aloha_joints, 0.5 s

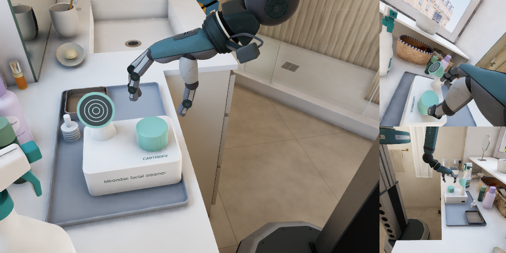R joints 5 69 124 -64 16, 505 -19 1021, 26 14 -96, 93 -31 21, 68, tips 15 6 124, 24 89 125, 6 89 125. Torso joints 976. Base. Camera 498 416 1344, -8 -75 -66, -100 7 4
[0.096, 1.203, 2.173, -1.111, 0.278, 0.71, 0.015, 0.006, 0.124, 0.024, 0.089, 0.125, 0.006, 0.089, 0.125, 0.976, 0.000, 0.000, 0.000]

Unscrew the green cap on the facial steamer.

[0.090, 1.375, 1.997, -1.109, 0.276, 0.71, 0.015, 0.005, 0.124, 0.024, 0.089, 0.126, 0.006, 0.089, 0.125, 0.976, 0.000, 0.000, 0.000]
